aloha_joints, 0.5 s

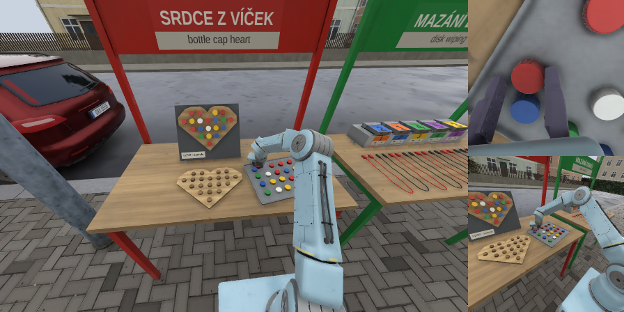R joints 19 54 30 82 -67 49 -127, 717 -58 26, 29 -18 -94, -50 -87 1, 41. Torso joints 508. Base. Camera 26 176 658, 78 -8 -62, -10 -100 0
[0.339, 0.946, 0.525, 1.433, -1.174, 0.851, -2.223, 0.57, 0.508, 0.000, 0.000, 0.000]

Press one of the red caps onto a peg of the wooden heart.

[0.335, 0.950, 0.522, 1.430, -1.176, 0.848, -2.219, 0.01, 0.508, 0.000, 0.000, 0.000]
